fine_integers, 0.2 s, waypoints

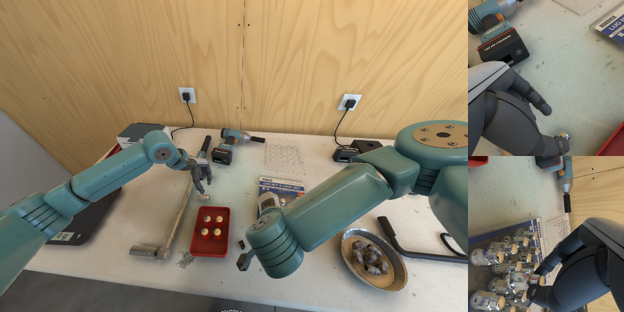R 415 -98 102, 19 -51 -84, 95 30 3, 4, tips 15 32 124, 18 57 126, 7 45 63. L 514 145 75, -31 -25 -92, -94 24 26, 20, tips 15 -22 125, 15 -71 126, 6 -43 74. Base. Head 6 43. Camera 191 9 533, 73 8 -68, 11 -99 0
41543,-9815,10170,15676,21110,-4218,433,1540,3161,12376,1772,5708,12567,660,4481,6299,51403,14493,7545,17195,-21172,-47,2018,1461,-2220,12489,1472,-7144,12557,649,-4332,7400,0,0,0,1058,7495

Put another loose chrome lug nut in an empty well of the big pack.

41553,-9765,10237,15691,21108,-4230,0,1863,4763,11874,1867,4146,11901,661,4488,6296,50666,15594,6253,18939,-21534,-750,1999,1476,-2229,12491,1454,-7125,12555,643,-4351,7404,-1,-20,0,1067,7496
